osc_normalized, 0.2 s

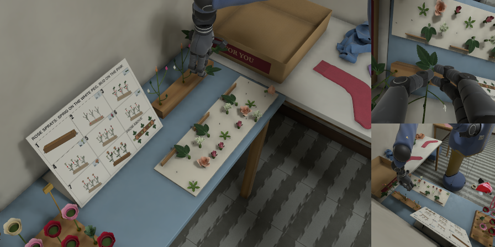R 309 -1032 169, 1 -2 -100, 72 69 -1, 0, tips 0 -9 176, 15 11 178, -15 6 177. Base. Camera 730 -60 1183, -22 -58 -78, -94 35 0

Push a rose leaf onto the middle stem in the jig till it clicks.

[0.046, -0.081, -0.004, 0.000, 0.000, 0.000, 1.00, 0.000, 0.000, 0.000, 0.000, 0.000, 0.000, 0.000, 0.000, 0.000, 0.000, 0.000, 0.000]
